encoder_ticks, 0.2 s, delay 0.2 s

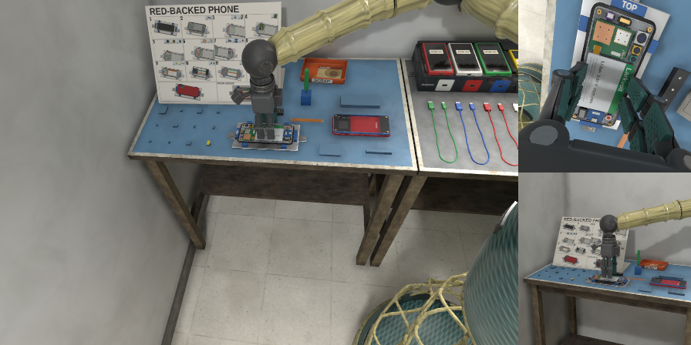R joints 91 30 80 94 90 80 28, 781 -40 871, 0 0 -100, 59 -81 0, 54. Torso joints 642. Base. Camera 271 425 1585, 46 -37 -81, -72 -69 -9
3078,2385,2955,3114,3067,2960,2369,54,642,0,0,2048

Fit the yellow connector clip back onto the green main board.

3075,2312,2968,3020,3050,2912,2355,44,643,0,0,2048
